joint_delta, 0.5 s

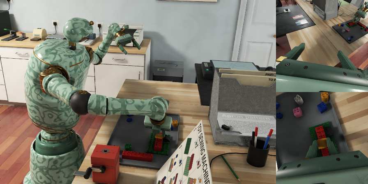R joints 111 50 -99 66 -83 89 -99, 646 -313 63, 6 50 -86, 99 -13 0, 31. L joints 7 64 63 130 -107 108 -45, 416 378 263, 67 -48 -56, -64 -76 -11, 110. Torso joints 167. Base. Camera 677 -1387 720, -11 91 -39, 99 13 2

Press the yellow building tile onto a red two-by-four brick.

R502484490446500548403490 B500500500
